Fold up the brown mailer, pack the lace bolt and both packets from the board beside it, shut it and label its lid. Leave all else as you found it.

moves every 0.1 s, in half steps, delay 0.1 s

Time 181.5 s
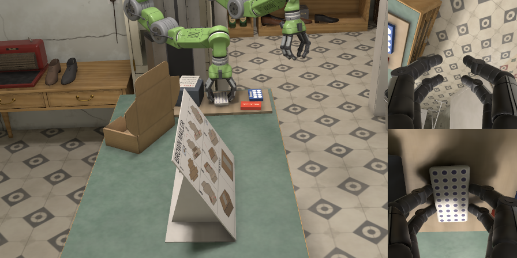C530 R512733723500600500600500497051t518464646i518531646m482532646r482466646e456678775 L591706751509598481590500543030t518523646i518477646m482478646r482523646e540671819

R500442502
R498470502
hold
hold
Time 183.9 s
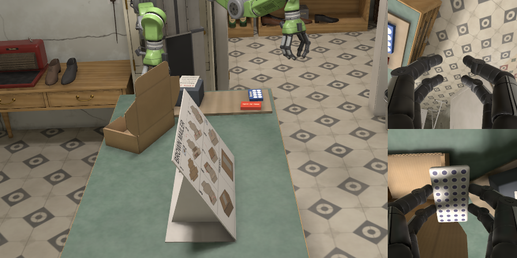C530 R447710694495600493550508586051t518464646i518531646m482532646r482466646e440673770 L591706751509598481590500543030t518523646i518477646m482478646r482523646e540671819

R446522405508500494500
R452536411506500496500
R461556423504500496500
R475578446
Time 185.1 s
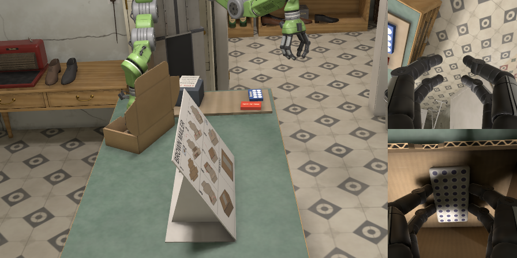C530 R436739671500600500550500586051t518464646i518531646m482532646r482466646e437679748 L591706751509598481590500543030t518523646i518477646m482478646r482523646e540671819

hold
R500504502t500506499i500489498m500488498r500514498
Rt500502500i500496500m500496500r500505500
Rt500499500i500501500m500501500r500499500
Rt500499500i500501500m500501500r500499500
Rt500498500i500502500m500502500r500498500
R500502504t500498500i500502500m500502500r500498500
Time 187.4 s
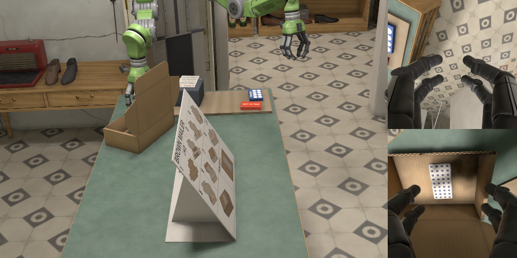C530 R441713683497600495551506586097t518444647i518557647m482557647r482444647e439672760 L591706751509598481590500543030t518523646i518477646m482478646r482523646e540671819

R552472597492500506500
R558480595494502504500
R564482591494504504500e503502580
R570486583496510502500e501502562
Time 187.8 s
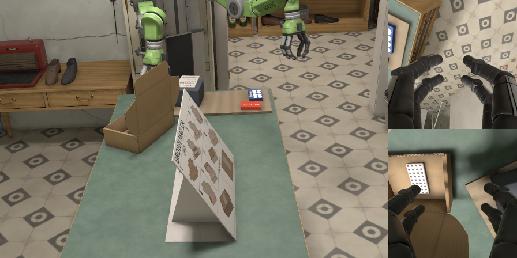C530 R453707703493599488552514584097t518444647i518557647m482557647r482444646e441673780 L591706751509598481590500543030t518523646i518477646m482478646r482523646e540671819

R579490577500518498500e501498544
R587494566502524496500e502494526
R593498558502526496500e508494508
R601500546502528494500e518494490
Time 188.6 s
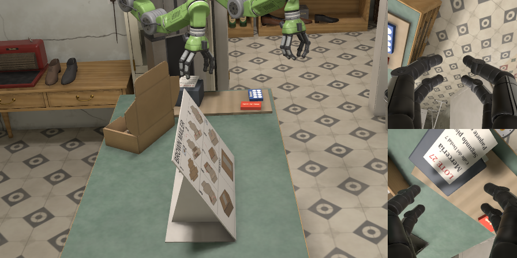C530 R495707723492599492582511556097t518444647i518557647m482557647r482444646e449670781 L591706751509598481590500543030t518523646i518477646m482478646r482523646e540671819

R610500514504538492500
R610500516504536492500
R610500516502536492500
R610500514502538492500
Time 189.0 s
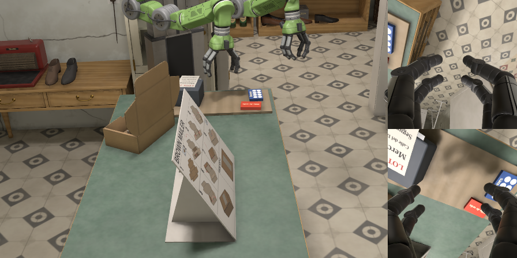C530 R519707726494600496595507531097t518444647i518557647m482557647r482444646e463664774 L591706751509598481590500543030t518523646i518477646m482478646r482523646e540671819

R608502514504538490500
R606512514504538490500
R598526514502538492500
R566556511500524494500
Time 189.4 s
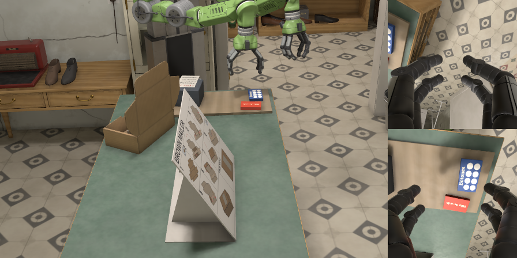C530 R542711728497600500600503503097t518444647i518557647m482557647r482444646e478659768 L591706751509598481590500543030t518523646i518477646m482478646r482523646e540671819

R534578505
R510556502
R500518502
hold
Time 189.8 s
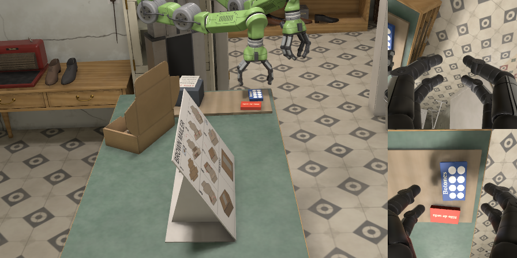C530 R547722729499600500600501500097t518444647i518557647m482557647r482444646e481664768 L591706751509598481590500543030t518523646i518477646m482478646r482523646e540671819

hold
R500530504t500502500i500498500m500498500r500503500
R502560506t500508500i500492500m500492500r500509500
R500562504t500511500i500489500m500489500r500512500
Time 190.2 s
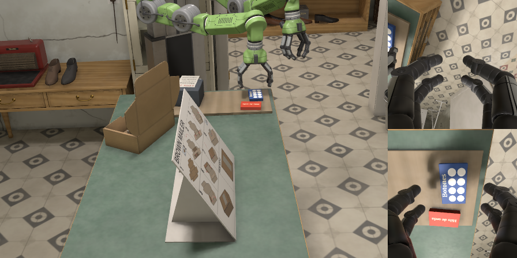C530 R547729730499600500600501500091t518447647i518554647m482554647r482447646e480667768 L591706751509598481590500543030t518523646i518477646m482478646r482523646e540671819

R498548502t500509500i500489500m500489500r500512500
R496534502t500506500i500489500m500489500r500512500
R496520502t500504500i500488500m500488500r500512500e500516500
Rt500505500i500488500m500488500r500512500
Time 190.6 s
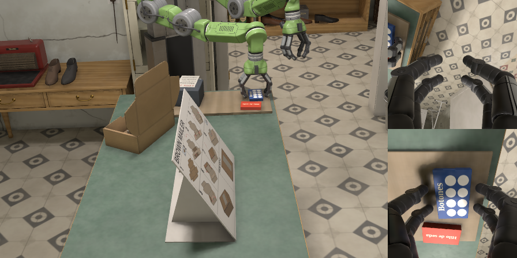C530 R547737730499600500600501500067t518457647i518540647m482540647r482462646e480670768 L591706751509598481590500543030t518523646i518477646m482478646r482523646e540671819

R498500500t500506500i500490500m500490500r500505500
Rt500510500i500495500m500495500r500505500
Rt500501500m500497499r500503499
Rt500502499i500492498m500492498r500510498
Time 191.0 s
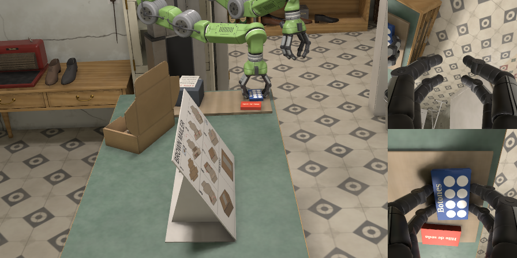C530 R547737730500600500600500500053t518464647i518534647m482534647r482466647e480671768 L591706751509598481590500543030t518523646i518477646m482478646r482523646e540671819

Rt500505499i500486497m500485497r500516497
Rt500509499i500483496m500483496r500519496
Rt500508499r500520496
hold
hold
Rr500519496
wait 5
R498488502
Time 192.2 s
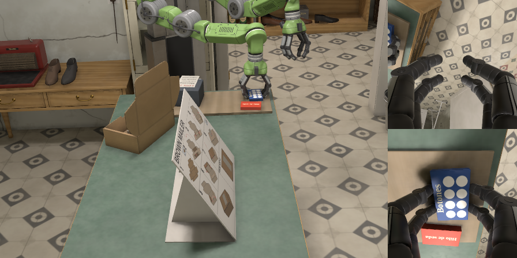C530 R547737730499600500600501500050t518465646i518532646m482532646r482466646e480671768 L591706751509598481590500543030t518523646i518477646m482478646r482523646e540671819

R498472502
R498448500
R496434500
R496452500
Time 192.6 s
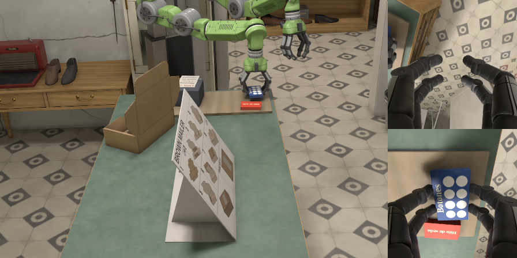C530 R547729729500600500600500500050t518465646i518532646m482532646r482466646e480667769 L591706751509598481590500543030t518523646i518477646m482478646r482523646e540671819

R498482502
hold
hold
R496454500
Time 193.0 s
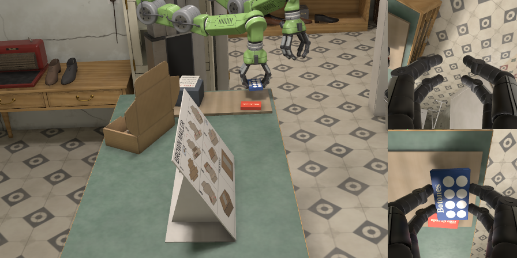C530 R547725730499600500600501500050t518465646i518532646m482532646r482466646e480666769 L591706751509598481590500543030t518523646i518477646m482478646r482523646e540671819

R488412500
R458412497500488500500
R424440493498476504500
R402466490498468506500
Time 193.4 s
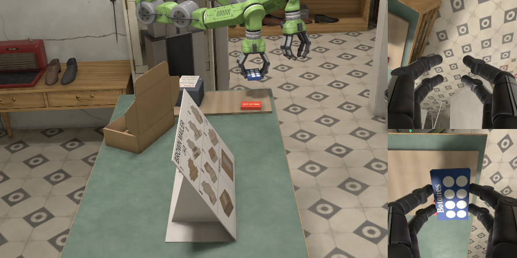C530 R541710729500600499600500506050t518465646i518532646m482532646r482466647e475661770 L592706751509598481590500543030t518523646i518477646m482478646r482523646e540671819

R394484488498464506500
R390494486498464508500e436524521 Le502498498
R390496486496464508500
R392498488496464508500
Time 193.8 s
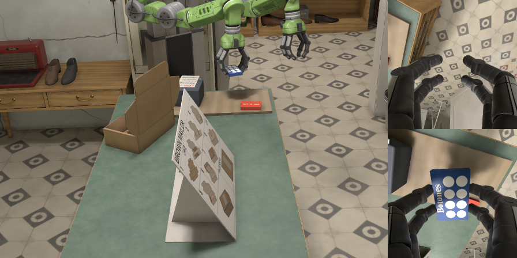C530 R519707726497600496595504531050t518465646i518532646m482532646r482466647e460665775 L591706751509598481590500543030t518523646i518477646m482478646r482523646e540671819

R392496488496464508500
R392496488498464508500
R390496488498464508500
R390498484496464508500
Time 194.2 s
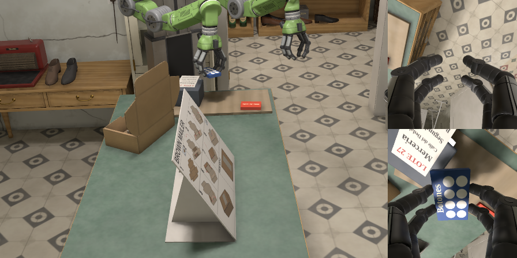C530 R496706723495600492583509555050t518465646i518532646m482532646r482466647e448669782 L591706751509598481590500543030t518523646i518477646m482478646r482523646e540671819

R392498480496464508500
R395500472498468506500
R399502462500472506500
R403502452500474506500
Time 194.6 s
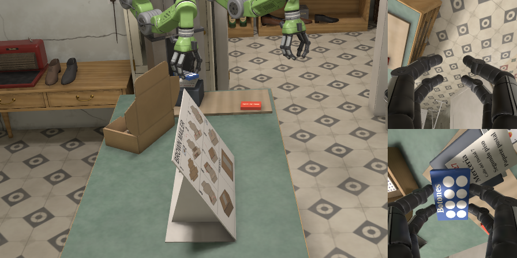C530 R473706718494599489566513574050t518465646i518532646m482532646r482466647e441674786 L591706751509598481590500543030t518523646i518477646m482478646r482523646e540671819

R409504442500476506500
R417506431502480504500e499502460
R423510425504484502500e499490448
R431514419504492498500e497488432
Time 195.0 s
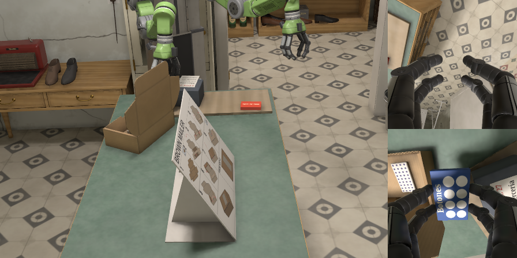C530 R455707704494599490553512584050t518465646i518532646m482532646r482466647e441675777 L591706751509598481590500543030t518523646i518477646m482478646r482523646e540671819

R440516413506498496500
R444518409508500496500
R448522407506500496500
R452536413506500496500
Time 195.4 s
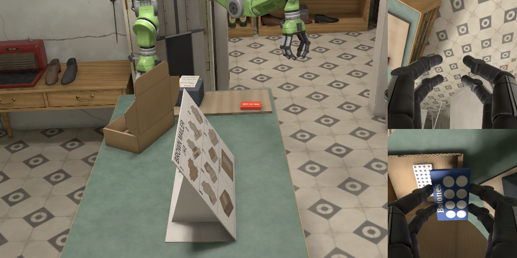C530 R442712685497600497551504586050t518465646i518532646m482532646r482466647e439672758 L591706751509598481590500543030t518523646i518477646m482478646r482523646e540671819

R461552425504500496500
R477574452500500498500
R494588480
R500572498
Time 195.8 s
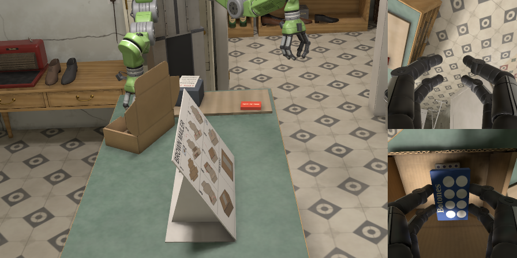C530 R436726671500600502551498586050t518465646i518532646m482532646r482466647e437675747 L591706750509598481590500543030t518523646i518477646m482478646r482523646e540671819

R500544502
R500526502
R500518502
R500508502
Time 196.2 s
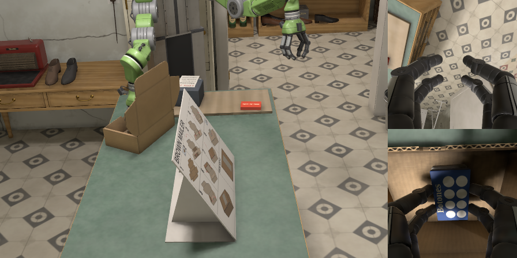C530 R436735671500600500551500586050t518465646i518532646m482532646r482466647e437678748 L591706751509598481590500543030t518523646i518477646m482478646r482523646e540671819

hold
hold
Rt500504500i500492499m500492499r500510499
Rt500501500i500499500m500499500r500501500
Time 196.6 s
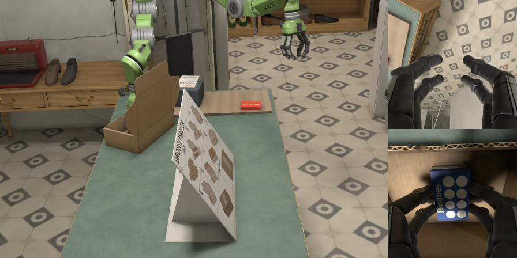C530 R436736671500600500551501586050t518465646i518532646m482532646r482466646e437679748 L591706751509598481590500543030t518523646i518477646m482478646r482523646e540671819

Rt500499500i500501500m500501500r500499500
Rt500498500i500501500m500501500r500499500
Rt500498500i500502500m500502500r500498500
Rt500497500i500503500m500503500r500498500
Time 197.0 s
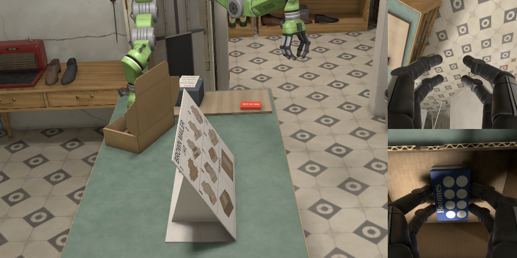C530 R436736671500600500551500586054t518463646i518534647m482534646r482464647e437679748 L591706751509598481590500543030t518523646i518477646m482478646r482523646e540671819

Rt500492500i500510500m500510500r500491500
Rt500487500i500515500m500514500r500487500
Rt500485500i500517500m500516500r500484500
Rt500491500r500489500
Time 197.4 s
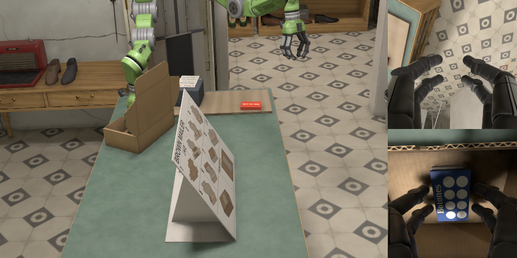C530 R436736671500600500551500586077t518452647i518545647m482545647r482454647e437679748 L591706751509598481590500543030t518523646i518477646m482478646r482523646e540671819

hold
hold
hold
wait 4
Re500512496 Le502498498
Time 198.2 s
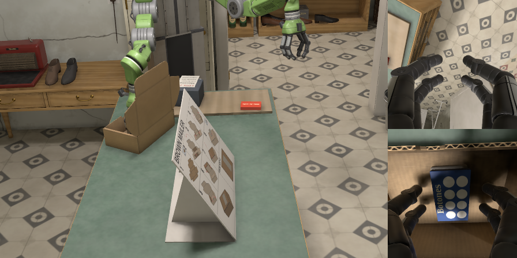C530 R436736671500600500551500586092t518446647i518554647m482553647r482446647e437679748 L591706751509598481590500543030t518523646i518477646m482478646r482523646e540671819

hold
R500478502
R498432504e500480494
R500404516e500472500 Le502506496
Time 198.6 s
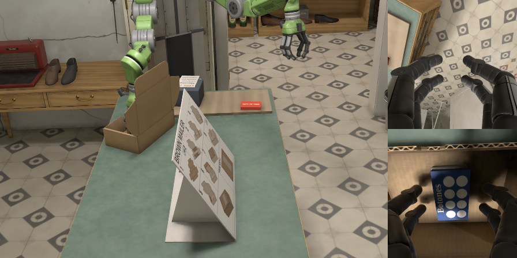C530 R436733671500600500551500586092t518446647i518554647m482553647r482446647e437679748 L591706751509598481590500543030t518523646i518477646m482478646r482523646e540670819

R513402538498500500500
R527420562496500502500
R540444583494500506500
R550462595492500506500
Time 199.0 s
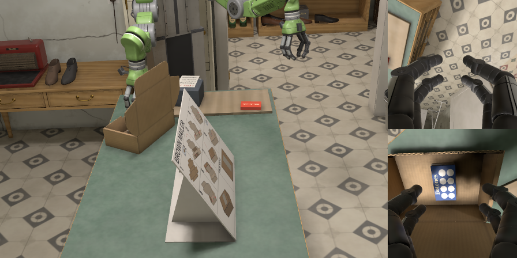C530 R439714680498600496551505586092t518446647i518554647m482554647r482446647e439675759 L591706751509598481590500543030t518523646i518477646m482478646r482523646e540671819

R554474599492500506500
R558480597494498506500
R566484593496496504500
R574488585498496502500
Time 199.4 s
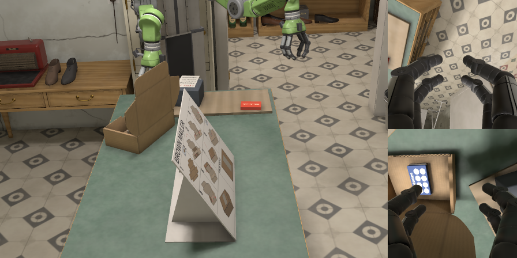C530 R452708701493599488550514586092t518446647i518554647m482554647r482446647e441676779 L591706751509598481590500543030t518523646i518477646m482478646r482523646e540671819

R581492577502492500500
R589496564504490500500
R597500548504490500500
R605500530506488498500
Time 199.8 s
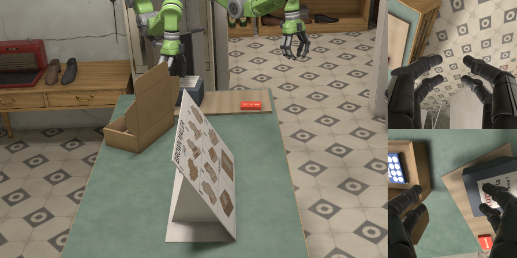C530 R470706715492599487544515588092t518446647i518554647m482554647r482446647e442673786 L591706751509598481590500543030t518523646i518477646m482478646r482523646e540671819

R610500510508484498500
R612502494508482496500
R612504484508482496500
R610502480506484496500
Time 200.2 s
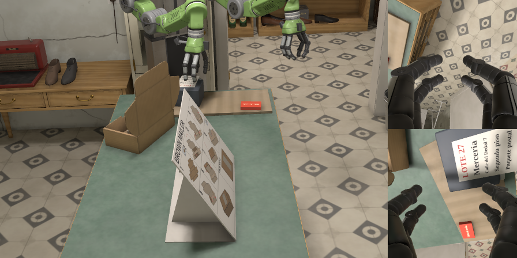C530 R494707716494599491534510593092t518446647i518554647m482554647r482446647e452669776 L591706751509598481590500543030t518523646i518477646m482478646r482523646e540671819

R610502480506484494500
R610502478506484494500
R610502478506484494500
R608506478506482494500
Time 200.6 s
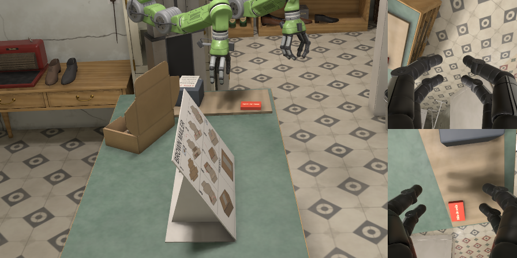C530 R518707711496600496523504597092t518446647i518554647m482554647r482446647e468664764 L591706751509598481590500543030t518523646i518477646m482478646r482523646e540671819

R606516478506482494500
R590538482504484494500
R556570491
R524576498
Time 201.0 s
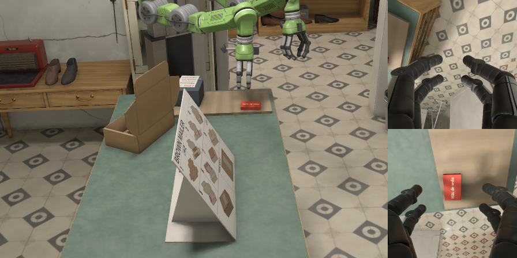C530 R538714707498600501511499599092t518446647i518554647m482554647r482446647e481663756 L591706751509598481590500543030t518523646i518477646m482478646r482523646e540671819

R504542500
hold
hold
hold
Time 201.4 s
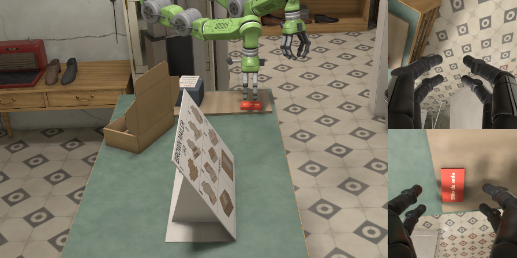C530 R540722706500600500511500599092t518446647i518554647m482554647r482446647e481666756 L591706751509598481590500543030t518523646i518477646m482478646r482523646e540671819

R502532500500504500500t500509500i500495500m500495500r500504500
R506560500500508500500t500515500i500490500m500489500r500510500
R502562502i500488500m500488500r500511500
R500548502t500506500i500488500m500488500r500511500
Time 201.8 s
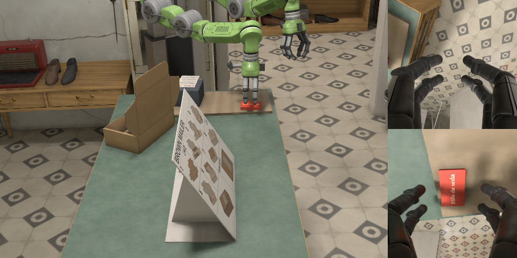C530 R541730706499600501515499599074t518457647i518547647m482546647r482452647e482669756 L591706751509598481590500543030t518523646i518477646m482478646r482523646e540671819

R498534502i500488500m500488500r500511500
R496520502t500502500i500488500m500488500r500512500
Rt500506500i500489500m500489500r500512500
Rt500512500i500495500m500495500r500505500
